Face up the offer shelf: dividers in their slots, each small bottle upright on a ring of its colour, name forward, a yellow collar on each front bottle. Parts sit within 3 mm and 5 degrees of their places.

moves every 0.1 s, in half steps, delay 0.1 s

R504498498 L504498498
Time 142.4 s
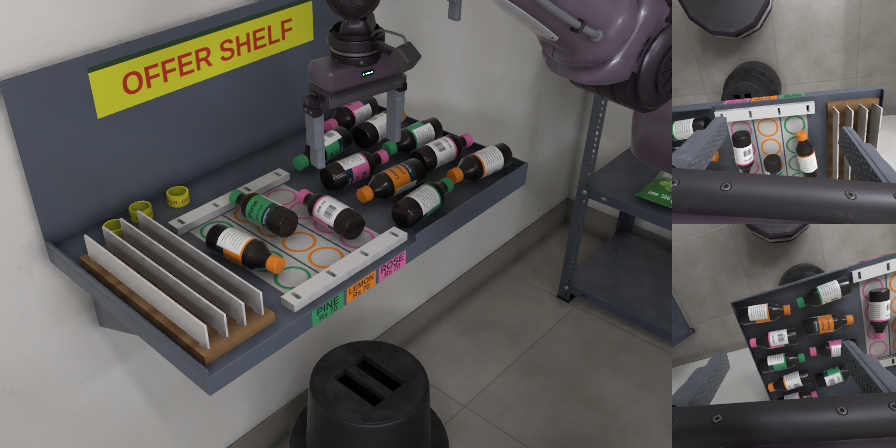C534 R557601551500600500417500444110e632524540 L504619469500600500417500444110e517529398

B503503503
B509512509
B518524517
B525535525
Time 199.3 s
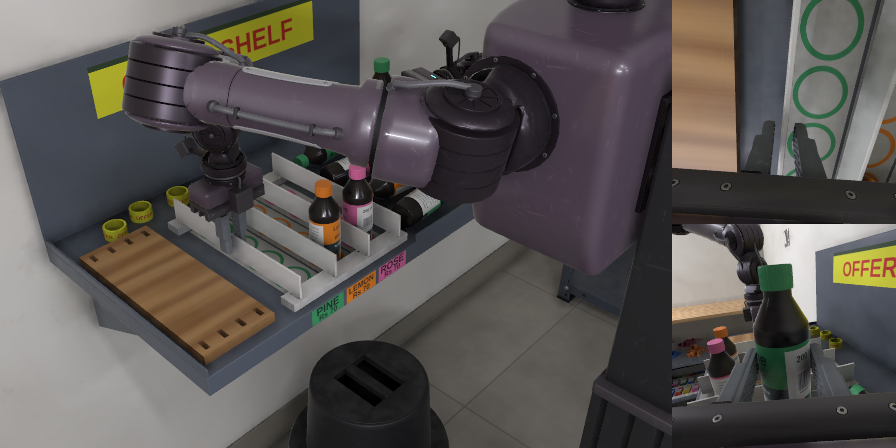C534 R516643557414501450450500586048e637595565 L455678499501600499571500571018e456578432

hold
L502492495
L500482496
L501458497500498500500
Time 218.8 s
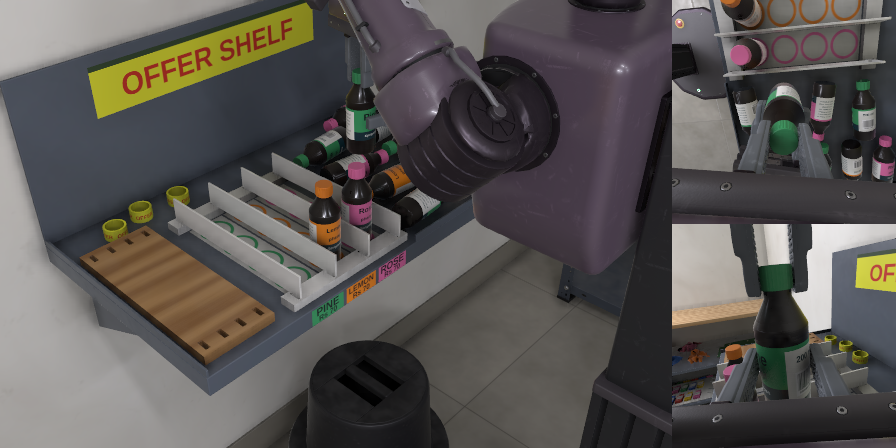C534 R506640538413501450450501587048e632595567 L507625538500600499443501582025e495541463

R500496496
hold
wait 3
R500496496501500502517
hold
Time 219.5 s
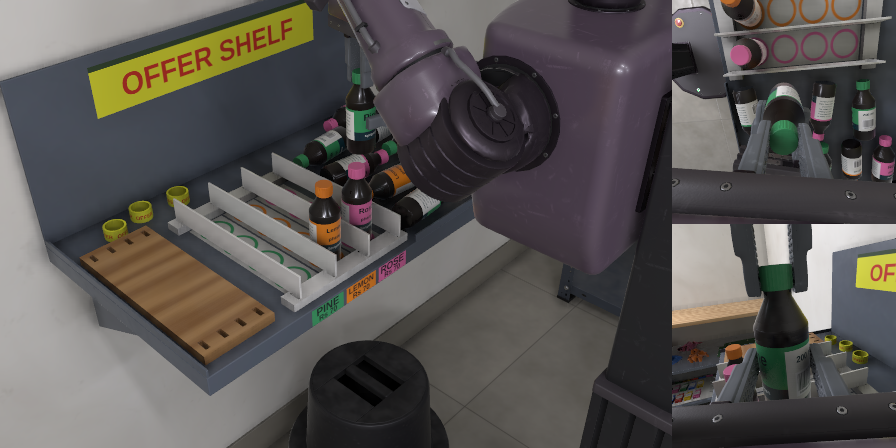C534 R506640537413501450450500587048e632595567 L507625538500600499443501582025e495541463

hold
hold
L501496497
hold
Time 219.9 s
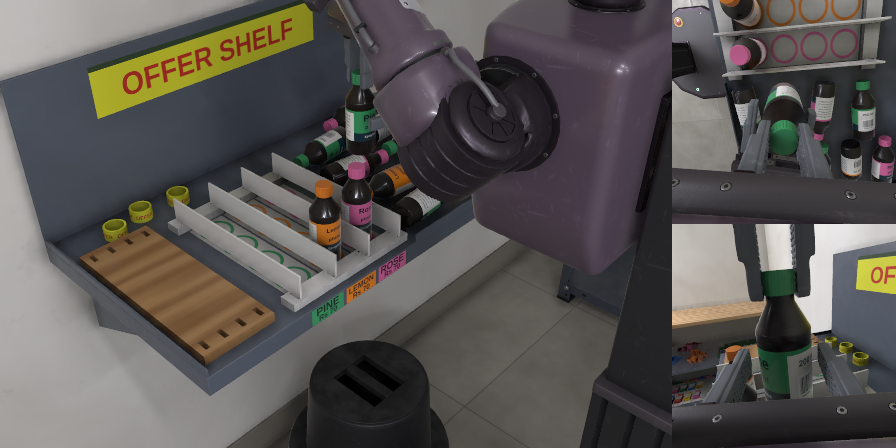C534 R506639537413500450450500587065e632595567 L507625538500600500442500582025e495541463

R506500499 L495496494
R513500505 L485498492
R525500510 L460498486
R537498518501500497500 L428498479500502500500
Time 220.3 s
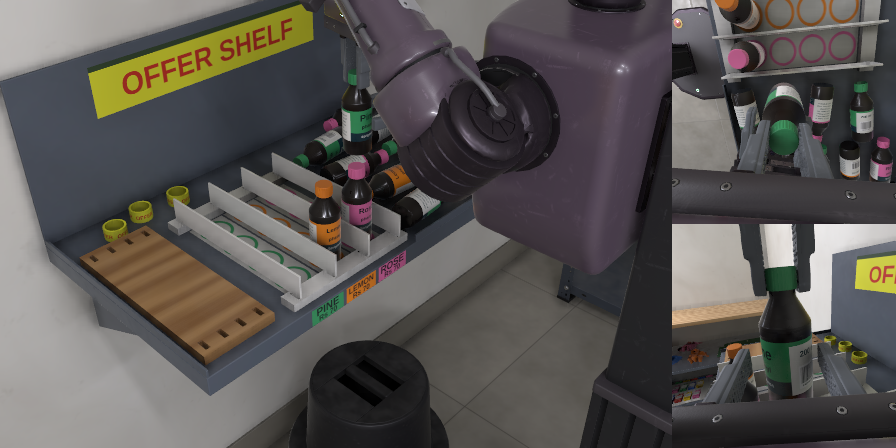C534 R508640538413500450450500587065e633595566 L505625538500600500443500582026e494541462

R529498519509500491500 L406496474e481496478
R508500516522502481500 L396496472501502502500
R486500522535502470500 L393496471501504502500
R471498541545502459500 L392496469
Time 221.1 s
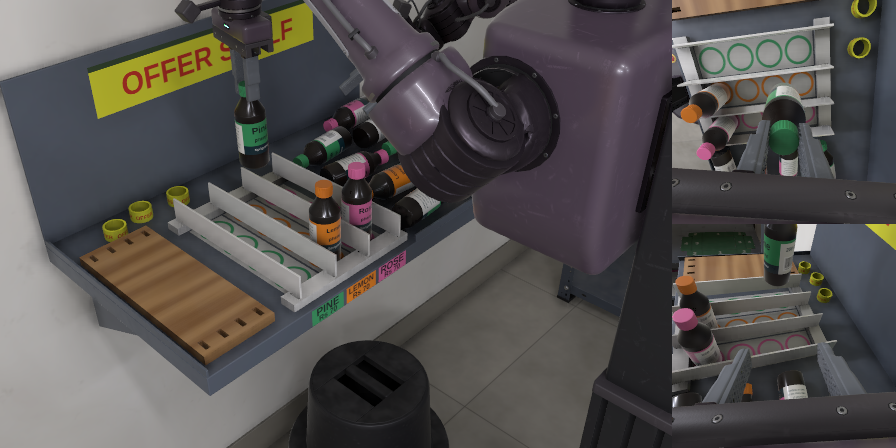C534 R504641556427560467446480582064e631580567 L459625527500600500445501584026e483542453

R462564565548492446500 L420550476500502500500e468548513
R463572566547492445500 L452576483500504500500e461560512
R467572565544490444500e317480465 L480590490e463564511
R469566561540488445500e318514447 L495590494e472560511
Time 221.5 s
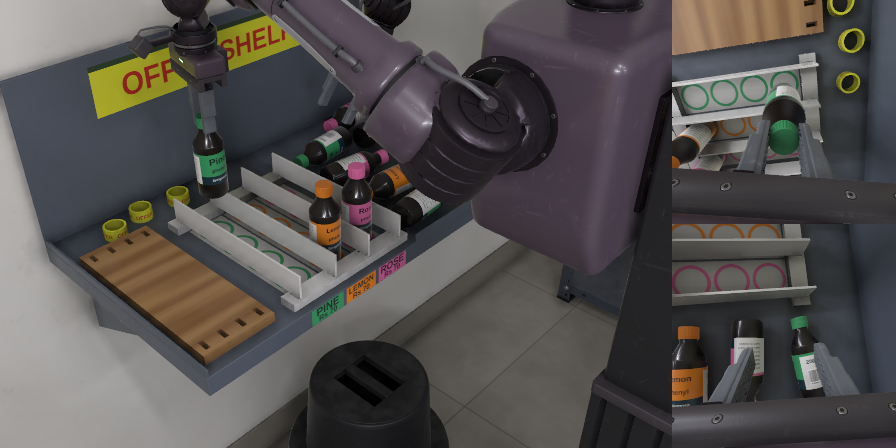C534 R495655572461591491432478570058e599566567 L444639523500600499447501585026e475552454

R477554544531492454500e347536444 L503572496500502500500e481552511
R487534524518494472500e400536457 L505542497e491538513
R498516510509496487500e445526473 L507516497e495522509
R505506502
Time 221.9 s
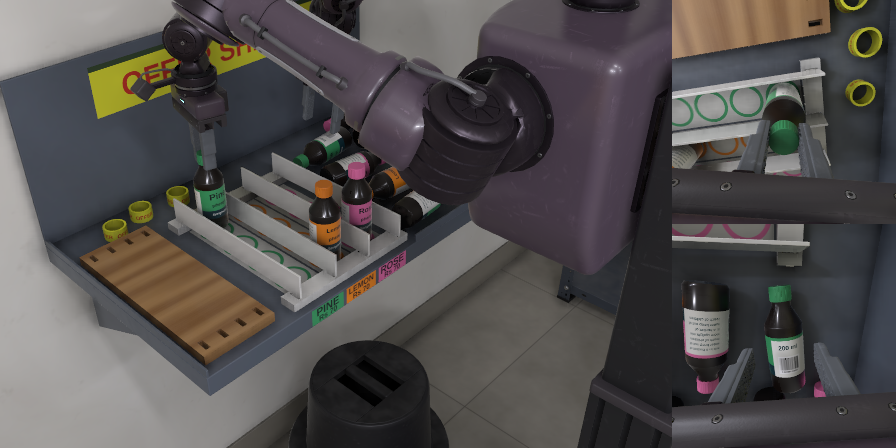C534 R489665581488599508423486562058e569569557 L443653523500600499448501585026e470561454

R505502497
hold
hold
hold
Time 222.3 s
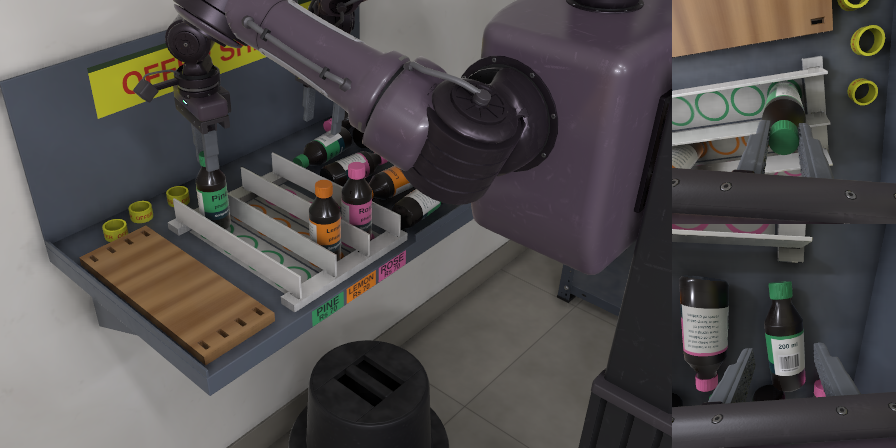C534 R490665581489599509423486562058e567570556 L444653523500600499448501585026e470562454

hold
hold
R505500497
L504496498
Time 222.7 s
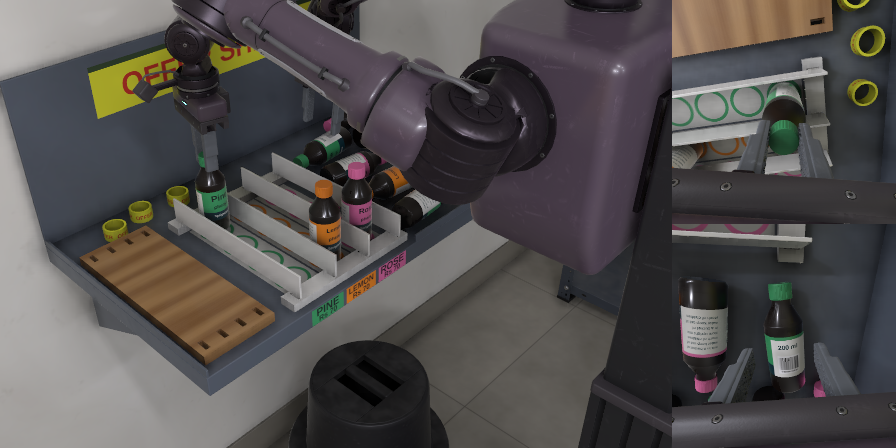C534 R490665581489599509423486562058e567570556 L444653523500600499448501585026e470562454

hold
hold
R503506501 L503500496
R504516503500502500500 L504504498
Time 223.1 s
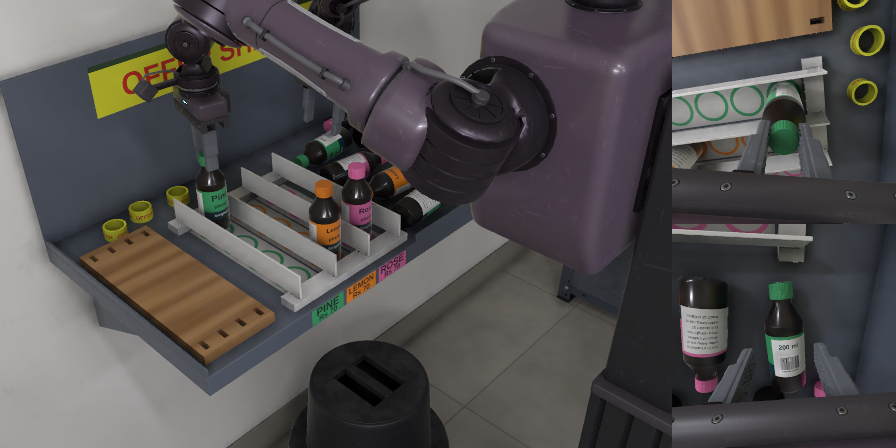C534 R490666581489599509423486562058e567571556 L444653523500600499448501585026e470562454

R504536509e487538500 L504508498
R505552515e485552501 L502510499
R508558516 L501508497
R507552514
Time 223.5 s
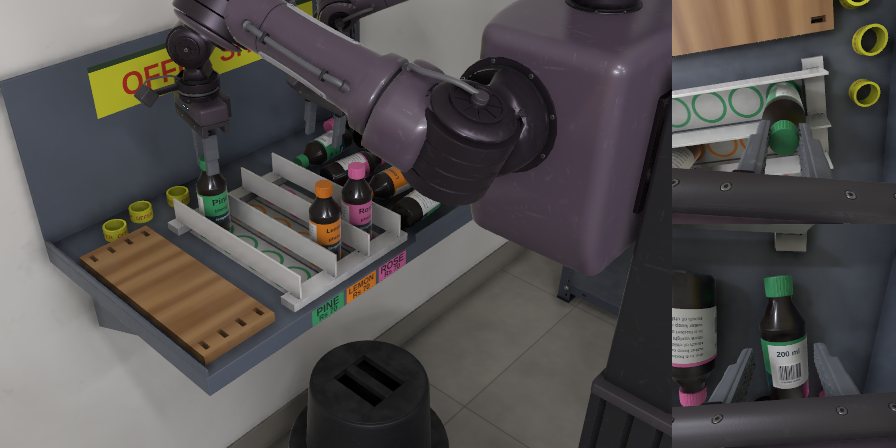C534 R490675584489599508423486563058e566577557 L444656523500600499448501585026e469564455

R506534508
R503514501500500500486 L503498496500498500516
R502504499 L503500496
hold
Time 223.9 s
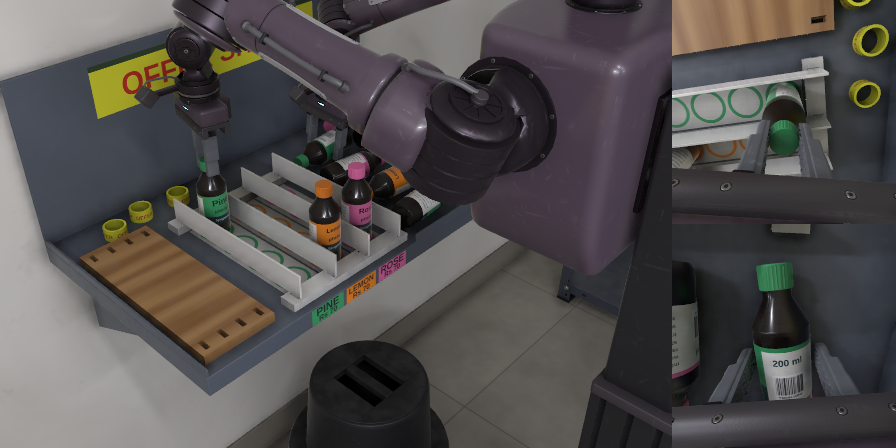C534 R491682586489599508423487563058e564582556 L444656523500600499447501585026e469564454

R504500498
hold
hold
R504498498500500500492
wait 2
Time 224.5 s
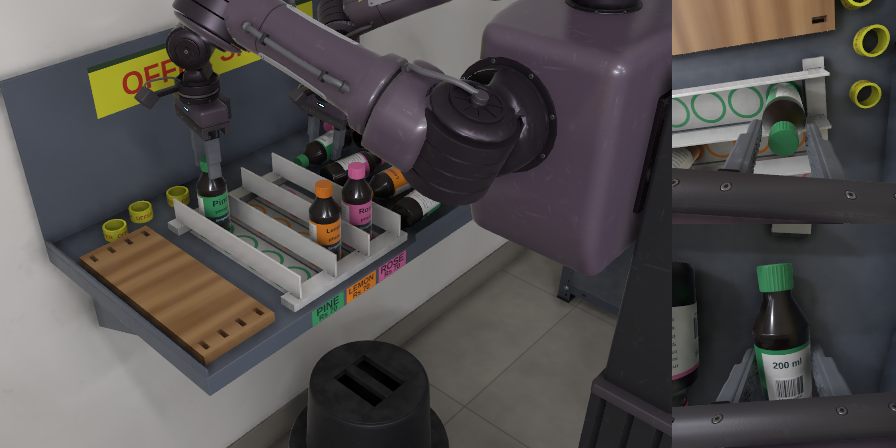C534 R491682586490599509423486563048e564583556 L444656523500600499447501585042e469564455

hold
hold
R506498499
R506496499
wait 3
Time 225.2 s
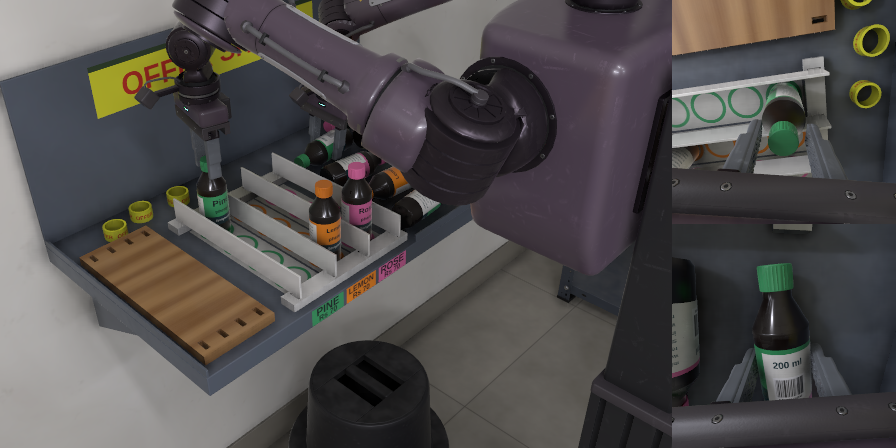C534 R491682586490599508423487563048e564582557 L444656523500600499447501585042e469564455

R502486495 L503490496
R504474494 L503476496
R506468495498500505500 L503450496501502502500
R505462496495502509500 L505426497501506502500
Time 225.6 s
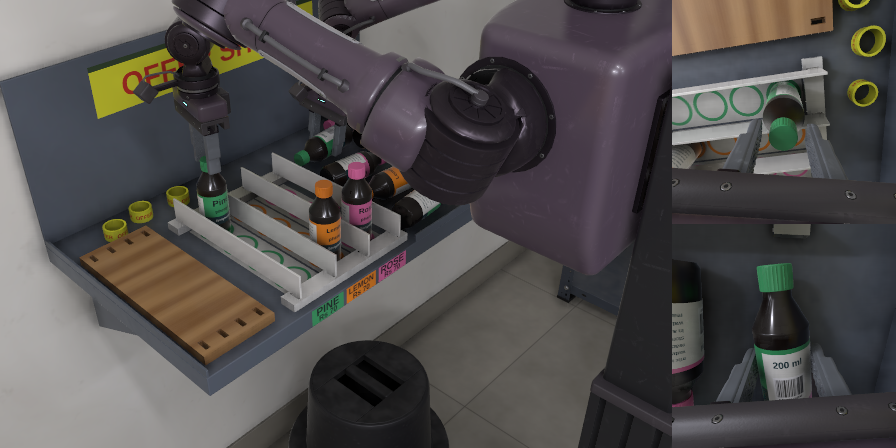C534 R491679586489599508423486563048e565581557 L444653523500600499448501585042e470563454

R502448495487506519500 L515412499500510500500
R497428493481506529500 L529408504500514500500
R495408494476506534500 L559406512500518500500
R495396494475508536500 L591408519499520498500e553440514
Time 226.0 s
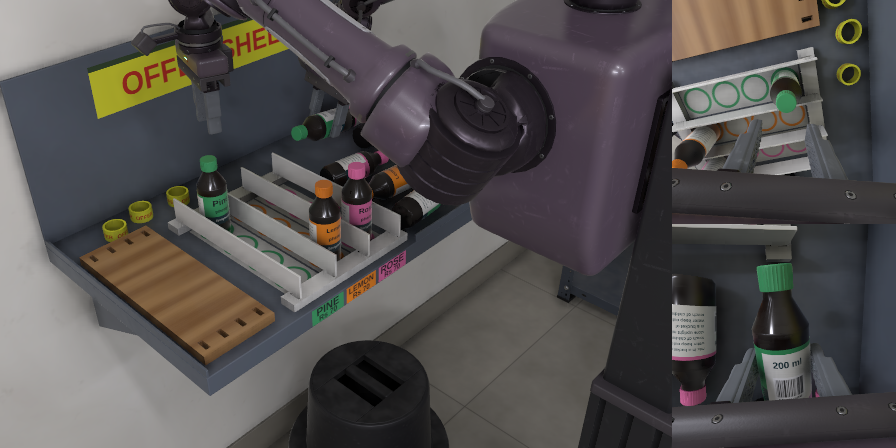C534 R490666585473596498428481567048e577576563 L448633524499600500455500589042e473554453

R497404493472508535500 L605416521499520498500e561440517
R494420492472506535500 L610428521500518500500e563448516
R492450493472506535500 L610456521500518500500e552466517
R492476493472506533500 L605482521500518500500e539484521
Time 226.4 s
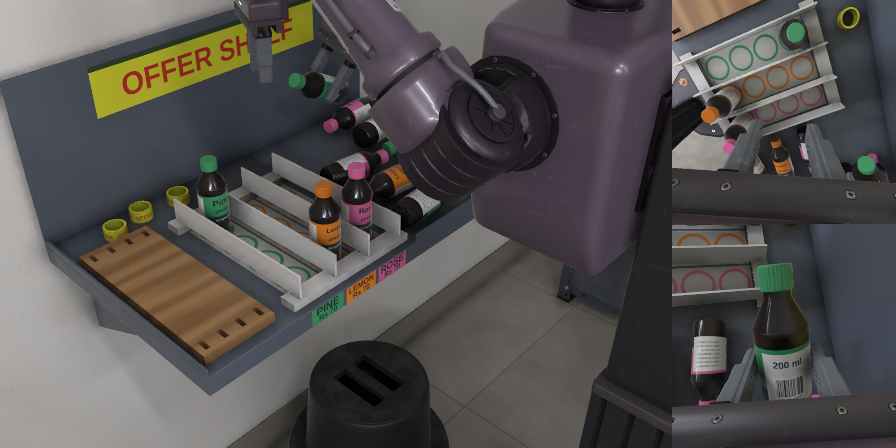C534 R489647584447583482438477575048e595575569 L471616530499600500469500595042e485540454

R492488493469504533500 L605496521499518498500
R493490490470504534500 L605498521499520498500
R499490480470504534500 L604500519500518500500
R511488462469502533500 L596500516502516499500
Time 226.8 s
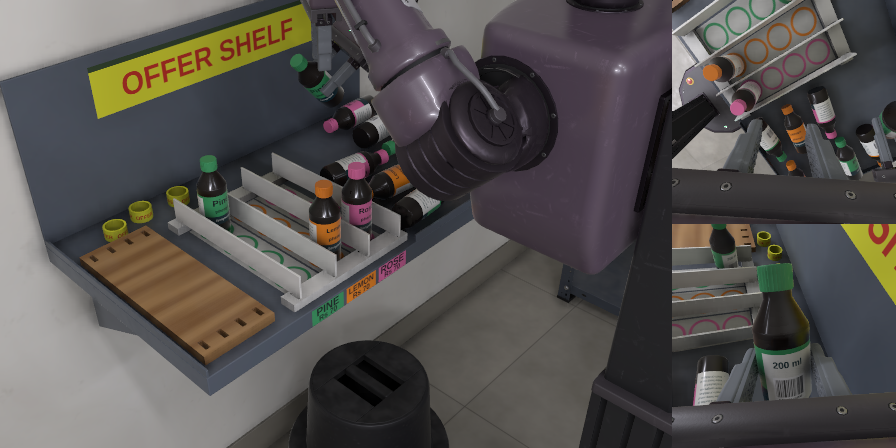C534 R487645582428561467447481582048e606585571 L495615535499600499484501599042e493537458

R526486428468500531500 L566498508501512497500
R540488397468500531500 L534498502501506497500
R546488378468500531500 L514500498
R550486372468498531500 L503500496500500500500
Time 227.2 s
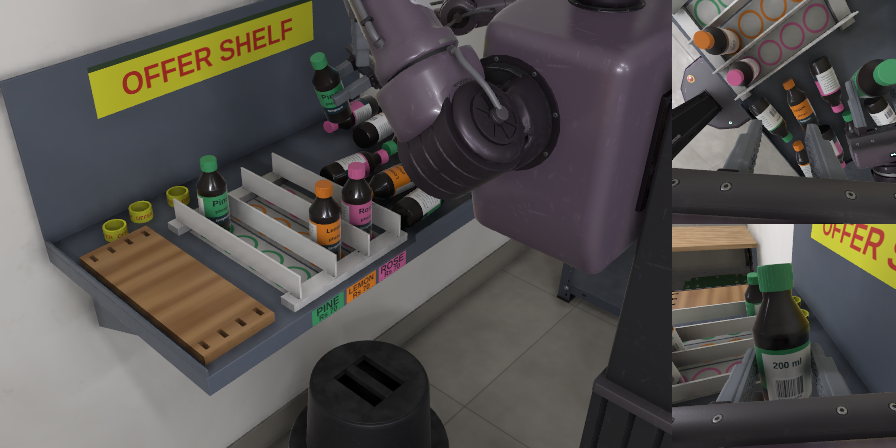C534 R494643565416533456451490587048e622597569 L508615538500600500491500600042e498537461

R550486377470496530500
R547488389471496527500
R534492422478496519500
R517494456490498511500
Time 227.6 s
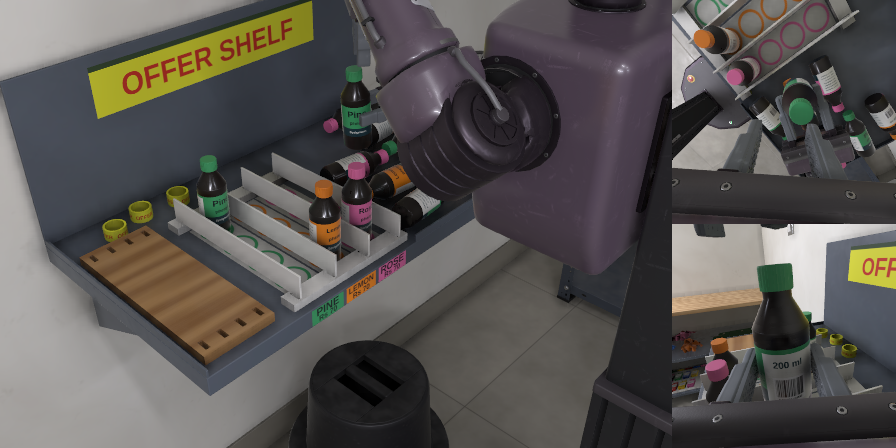C534 R505641540413504451450499587048e636604564 L508615538500600499491501600042e498537462

R507496481495498504500
R501498493
hold
hold
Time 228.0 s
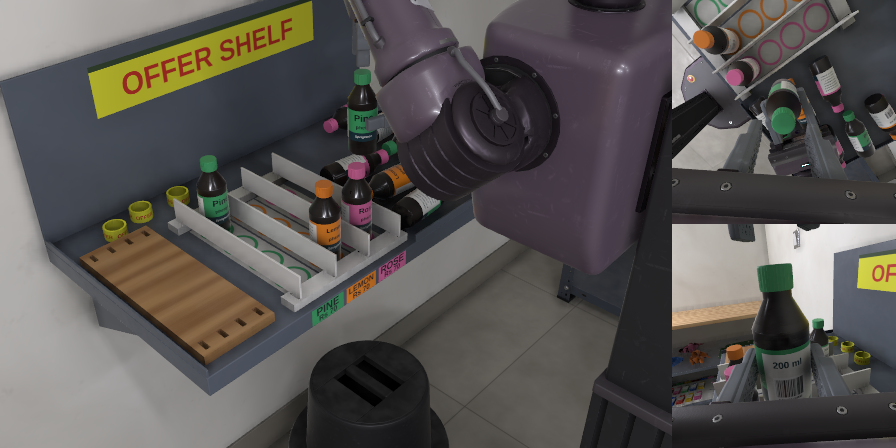C534 R506640537414500450450501586048e637605563 L507615538500600499491501600042e498537462

hold
hold
R498498496 L499498494
R496498495
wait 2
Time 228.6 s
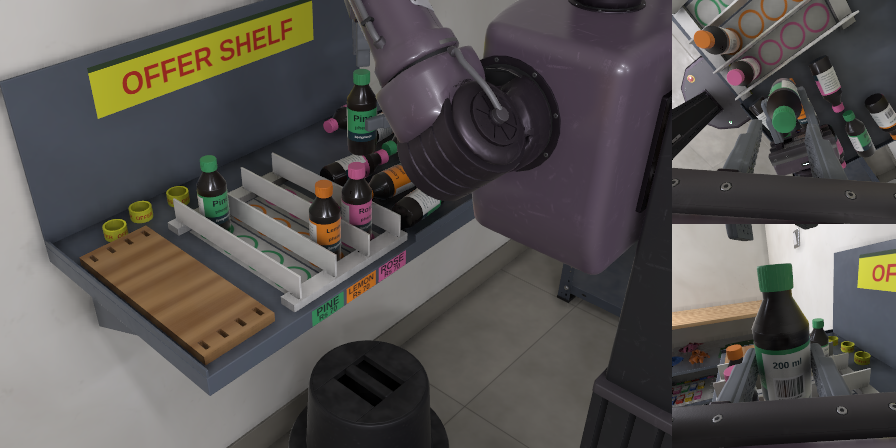C534 R506640537414500450450501586048e637606563 L507615538500600499491501600042e498537462

L500500496
hold
L500502496
L500508496
L500520496
L500534496
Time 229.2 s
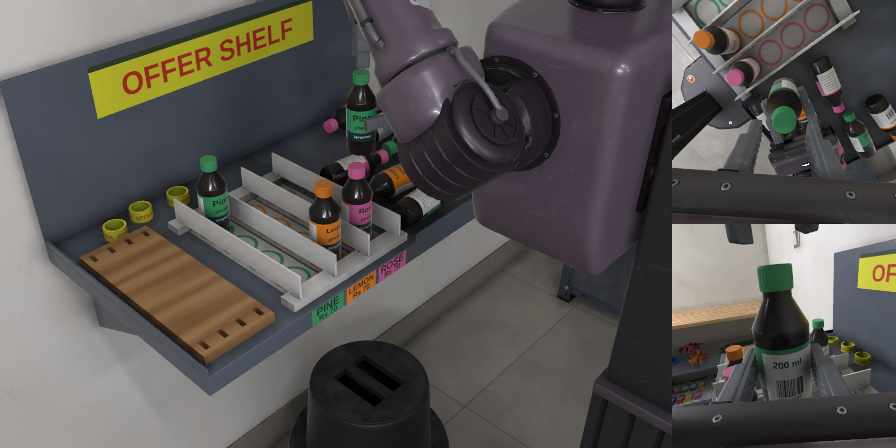C534 R506640537414500450450501586048e637606563 L507616538500600499491501600042e498538462

L500540496
L498536496
L500522496
L500508496
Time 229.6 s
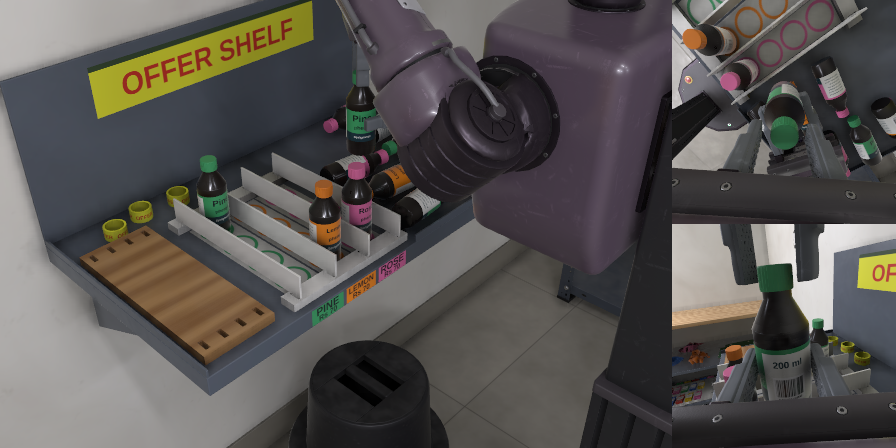C534 R505640537414500450450501586048e637606563 L507624538500600499491501600042e494541463

hold
hold
L501500497500502500478
hold
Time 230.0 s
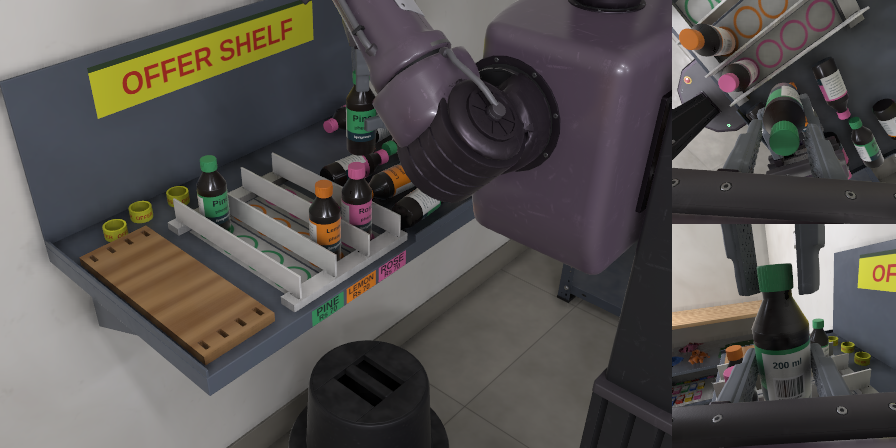C534 R506640537414500450450501586048e637606563 L507625538500600499491501600042e494542463

hold
L500500496
hold
hold
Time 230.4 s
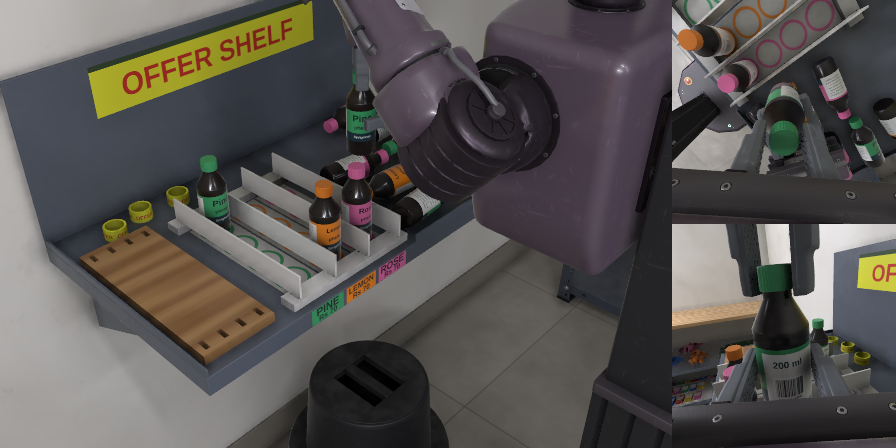C534 R506640537414500450450501586048e637606563 L507625538500600499492501600027e494542463

R501498497501500502504
hold
L500498496500498500492
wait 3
L500498496500500500500
hold
hold
R501498497500502500516
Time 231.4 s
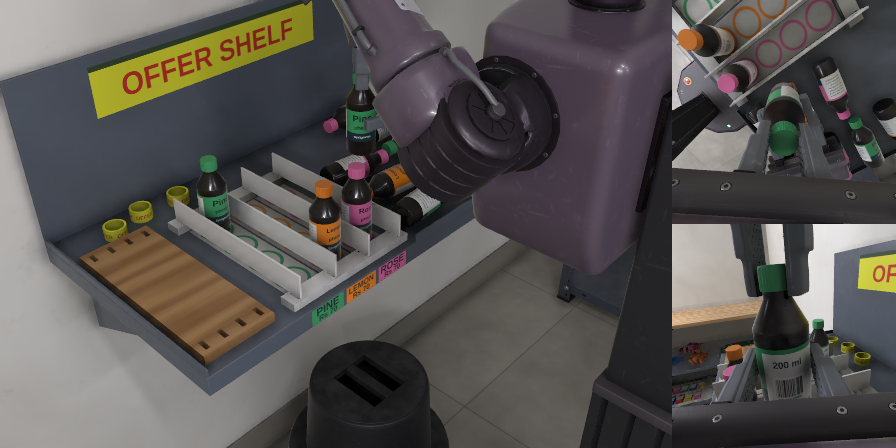C534 R506640537414500449449500586048e637606563 L507625538500600499491501600025e494542463

hold
hold
hold
hold
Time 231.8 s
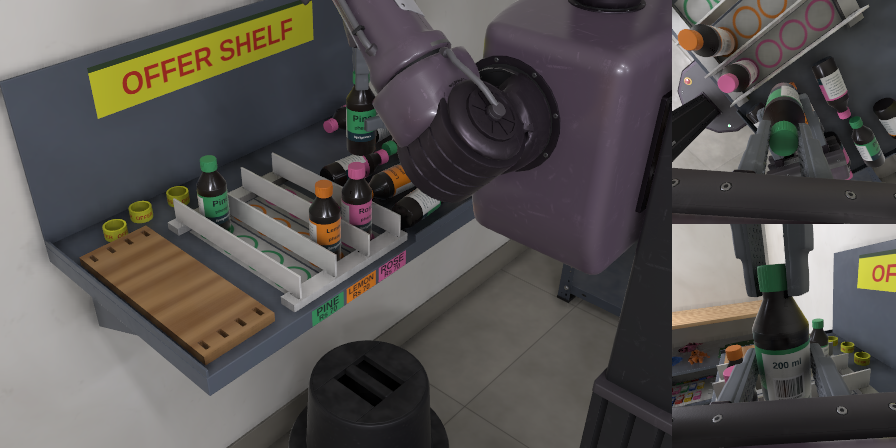C534 R506640537414500450450500586051e637606563 L507625538500600499492501600025e494542463

hold
R505498497 L495498494502498499500
R514498502 L486498489502496499500
R525498510 L465496477500490500500e486496485
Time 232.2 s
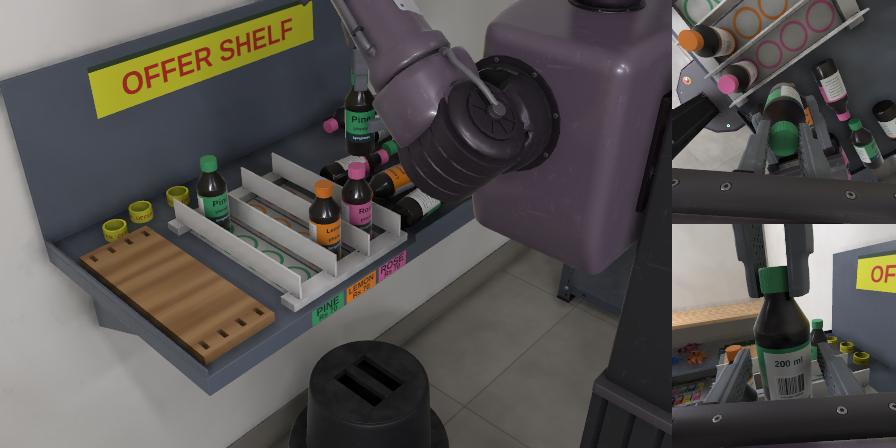C534 R506640537413500450450500587064e637606563 L506626537500600500490500600026e493542463

R536500520502500499500 L436496464500480500500e473494471
R535502528508498489500 L416496454500474500500
R526506536517498476500 L406498447500470500500
R519510549528498465500 L401498445500470500500
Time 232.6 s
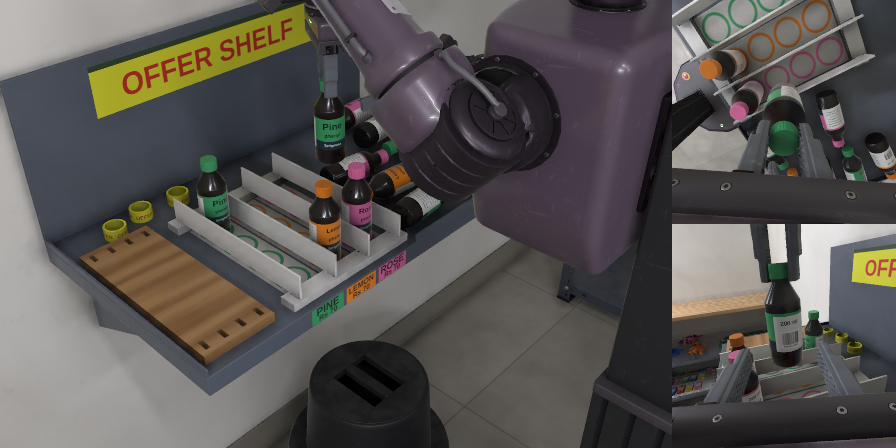C534 R514641543414507450450500586064e643602561 L491626530500600500474501597026e486541456

R521514563538498453500 L402498447500470500500
R527514576542498444494 L404496448499470503500
R533516578543496442500e458466524 L404496448499470503500e477504466
R533514579542494440500 L412506451500470500500e479508470
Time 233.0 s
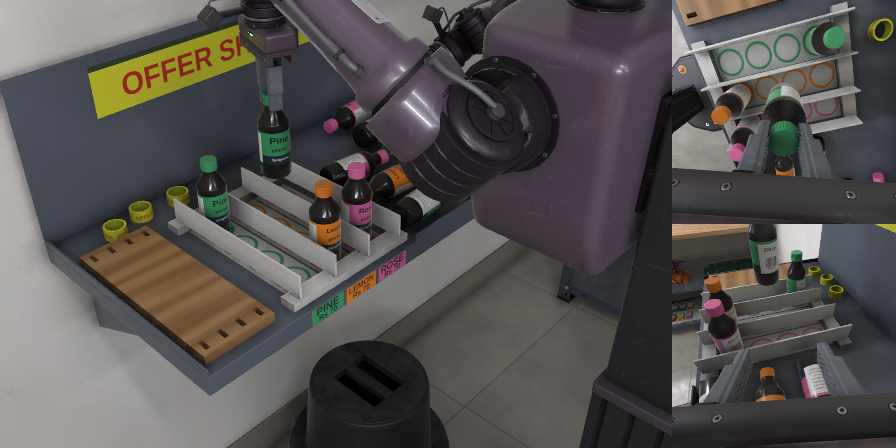C534 R519644558425550457447494585064e644594562 L469626519500600499453500588026e477543445

R533512579542494440500 L428522461500470500500
R533522579541492438500 L451548472500470500500
R536540580540492439500e389454527 L480574485501472502500
R536560576538492440500e382446517 L497590493501478502500
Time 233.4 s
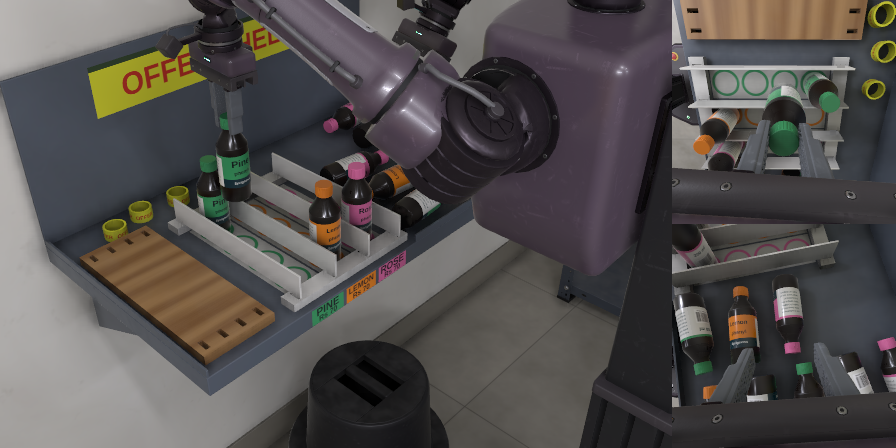C534 R526648577459588476440494580058e629586568 L456634511500600499433500575026e471546439

R535578574537492443500e376444506 L501588497500486500500
R530572563530492452500e390456497 L503572496
R522546541521496470500 L503544496500498500500
R512524516510498484500 L505518496
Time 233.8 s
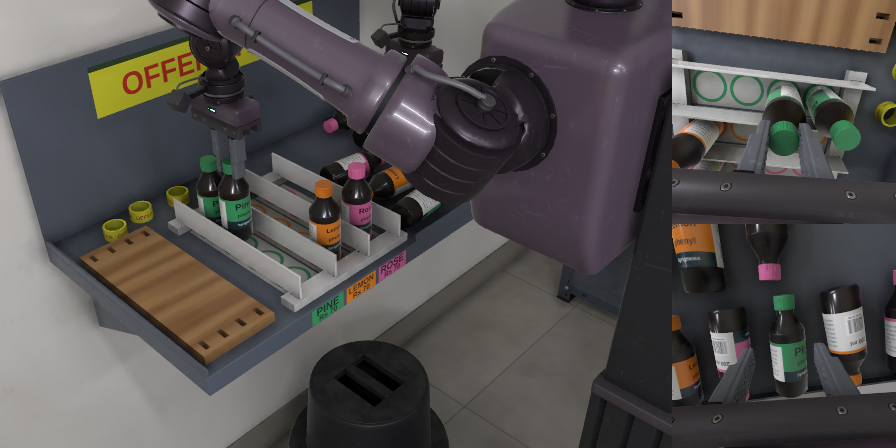C534 R533663592496600497434500575058e606575570 L455652511500600499427501568026e466556441

R508510503
R504500498502500499500
hold
L499498498
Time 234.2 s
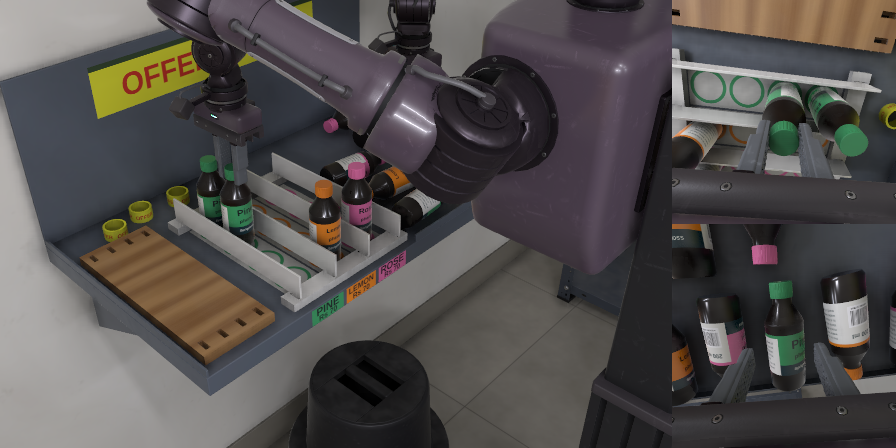C534 R534665593500600500434500575058e601575569 L456653511499600499427500568026e465557441

R498500496
hold
R500500496 L502496499
R501500497 L502496499
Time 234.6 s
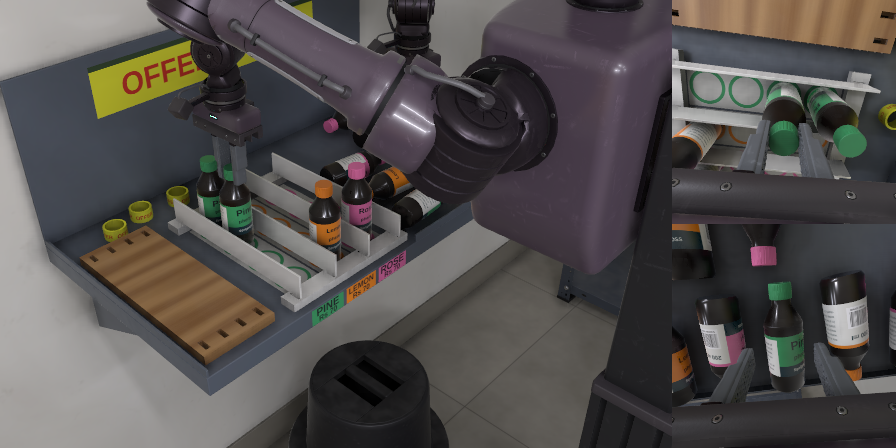C534 R534665593500600500434500575058e601575569 L455653511500600499427500568026e465557441

hold
hold
hold
R503506496 L500500496
R506518499 L500504496
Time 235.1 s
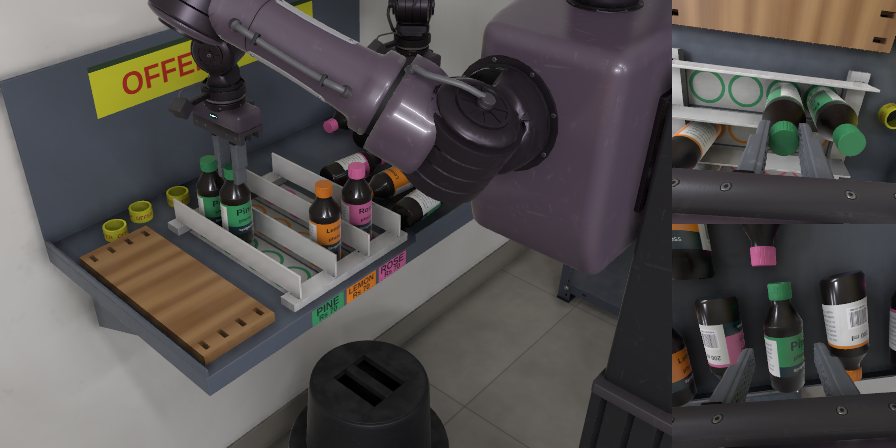C534 R534665593500600500434500575058e601575569 L455653512499600499427500568026e466557442

R511536504 L501508497
R512552507 L501510497
R513558509 L501508497
R512554507
